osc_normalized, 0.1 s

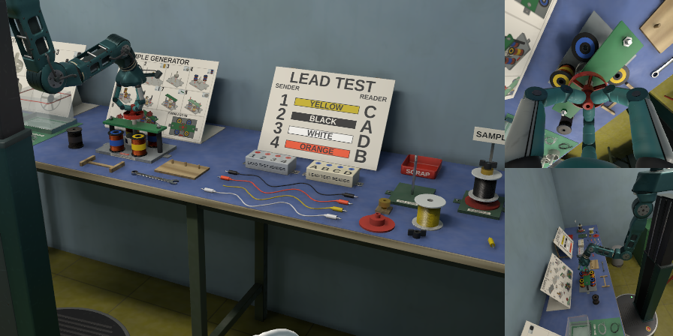R 458 -110 145, 0 0 -100, -100 -3 0, 10, tips 0 -14 135, 10 6 136, -11 7 136. Base. Camera -1323 -1158 791, 87 30 -39, 33 -94 0

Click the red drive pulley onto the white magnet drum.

[-0.006, -0.004, -0.006, 0.000, 0.000, 0.000, 1.00, 0.000, 0.000, 0.000, 0.000, 0.000, 0.000, 0.000, 0.000, 0.000, 0.000, 0.000, 0.000]
